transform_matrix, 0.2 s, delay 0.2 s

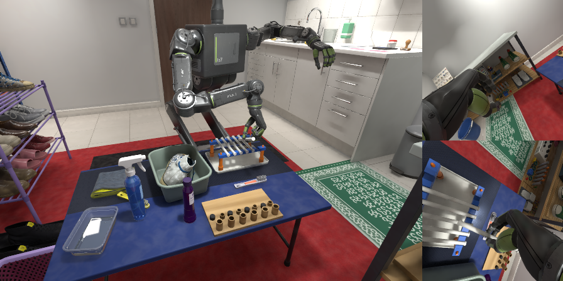R 396 -126 186, -16 -56 -81, 58 61 -54, 8, tips 15 35 125, 24 58 126, 7 57 126, -10 42 58, -22 41 52. L 394 412 446, 36 -14 -92, -85 35 -39, 30, tips 15 -24 124, 21 -69 126, 4 -70 125, -13 -71 121, -27 -72 110. Base. Camera 980 -777 631, -70 54 -47, 61 79 0
right matrix: -0.798 0.581 -0.163 0.396 0.559 0.610 -0.562 -0.126 -0.227 -0.540 -0.811 0.186; gripper: 0.008; thumb: 0.015 0.035 0.125; index: 0.024 0.058 0.126; middle: 0.007 0.057 0.126; ring: -0.010 0.042 0.058; little: -0.022 0.041 0.052
left matrix: -0.374 -0.854 0.363 0.394 -0.927 0.348 -0.137 0.412 -0.010 -0.387 -0.922 0.446; gripper: 0.030; thumb: 0.015 -0.024 0.124; index: 0.021 -0.069 0.126; middle: 0.004 -0.070 0.125; ring: -0.013 -0.071 0.121; little: -0.027 -0.072 0.110
base: 0.000 0.000 0.000

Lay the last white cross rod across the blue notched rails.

right matrix: -0.866 0.372 -0.336 0.341 0.491 0.762 -0.422 -0.037 0.099 -0.530 -0.842 0.164; gripper: 0.000; thumb: 0.016 0.043 0.122; index: 0.023 0.054 0.125; middle: 0.006 0.053 0.124; ring: -0.011 0.042 0.058; little: -0.021 0.041 0.052
left matrix: -0.374 -0.854 0.363 0.394 -0.927 0.348 -0.137 0.412 -0.009 -0.388 -0.922 0.446; gripper: 0.031; index: 0.021 -0.070 0.126; middle: 0.004 -0.070 0.126
